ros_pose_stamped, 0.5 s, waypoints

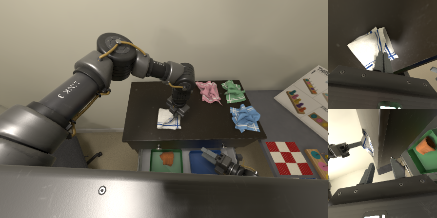R 286 -192 406, 60 72 -35, -22 -27 -94, 46. L 475 -48 446, 2 3 -100, -66 -75 -4, 2. Base. Camera 120 3 1052, 54 2 -84, 4 -100 0
right_pose: {position: {x: 0.2861, y: -0.1923, z: 0.4061}, orientation: {x: -0.772, y: 0.279, z: -0.195, w: 0.537}}
right_gripper: {position: 0.0457}
left_pose: {position: {x: 0.4748, y: -0.0477, z: 0.4459}, orientation: {x: -0.935, y: 0.354, z: -0.005, w: 0.020}}
left_gripper: {position: 0.0018}
base: {forward: 0.0000, left: 0.0000, turn_left: 0.000}

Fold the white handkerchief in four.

right_pose: {position: {x: 0.2864, y: -0.1924, z: 0.4063}, orientation: {x: -0.772, y: 0.279, z: -0.195, w: 0.537}}
left_pose: {position: {x: 0.4666, y: -0.0564, z: 0.4339}, orientation: {x: -0.937, y: 0.334, z: -0.029, w: 0.094}}
left_gripper: {position: 0.0000}
base: {forward: 0.0002, left: 0.0000, turn_left: 0.000}
